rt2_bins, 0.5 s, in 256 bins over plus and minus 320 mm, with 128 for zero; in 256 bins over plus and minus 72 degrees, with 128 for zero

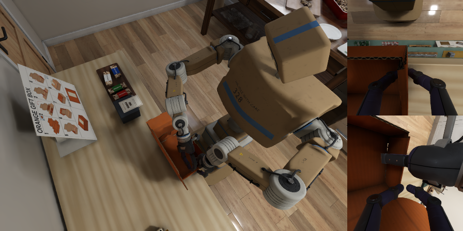R 459 95 970, 11 70 -70, -18 71 68, 4, tips 0 -11 146, 0 10 147. L 414 111 884, 17 -4 -98, -5 100 -5, 6, tips 0 13 146, 0 -10 146. Base. Camera 649 171 1781, -28 -38 -88, -86 51 6

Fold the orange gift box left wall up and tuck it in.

0 128 134 119 128 128 128 247 128 128 128 128 128 128 128 128 128 128 128 128 255 128 128 128 128 128 128 128 128 128
